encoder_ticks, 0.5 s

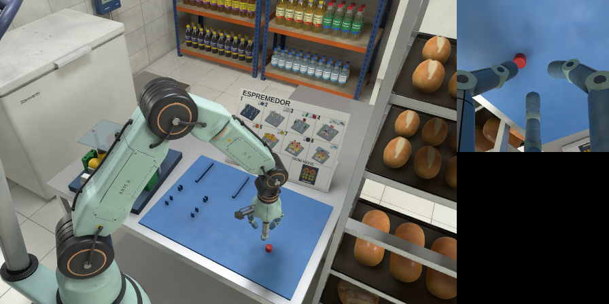R joints 37 25 108 10 39 -71, 353 -283 97, 0 1 -100, 90 44 1, 38, tips 0 -27 146, 23 14 147, -23 14 146. Torso joints 221. Base. Camera -308 -531 1022, 65 37 -66, 50 -87 1
2472,2336,3279,2166,2494,1240,38,0,-27,146,23,14,147,-23,14,146,221,0,0,2048

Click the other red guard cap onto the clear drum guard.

2494,2393,3257,2172,2459,1211,39,0,-27,146,24,13,147,-24,14,146,221,0,0,2048
